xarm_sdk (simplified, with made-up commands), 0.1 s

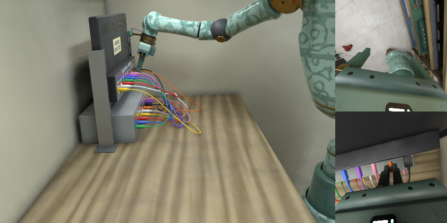R 176 -836 973, 22 -29 -93, -80 -60 0, 11. L 461 243 885, 0 0 -100, 0 -100 0, 110. Base. Camera 1176 180 1230, -72 -62 -31, -64 77 -5
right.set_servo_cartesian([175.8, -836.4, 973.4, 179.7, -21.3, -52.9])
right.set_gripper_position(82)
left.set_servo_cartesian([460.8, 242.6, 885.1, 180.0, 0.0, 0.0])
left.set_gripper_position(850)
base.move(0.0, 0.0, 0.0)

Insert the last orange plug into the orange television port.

right.set_servo_cartesian([180.1, -843.2, 973.0, 179.6, -21.7, -53.1])
right.set_gripper_position(0)
left.set_servo_cartesian([461.0, 241.9, 885.3, 180.0, 0.0, 0.0])
